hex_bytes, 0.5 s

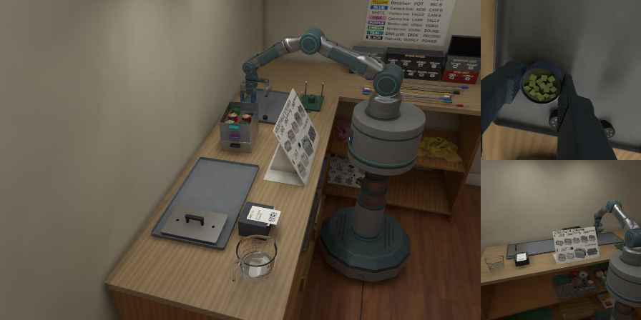R 31 1084 2068, 1 100 0, 93 -1 -37, 47. Base. Camera 1116, -2 58 82, 100 3 0

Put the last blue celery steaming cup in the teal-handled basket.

7F77FC71C8008008008E9800800800
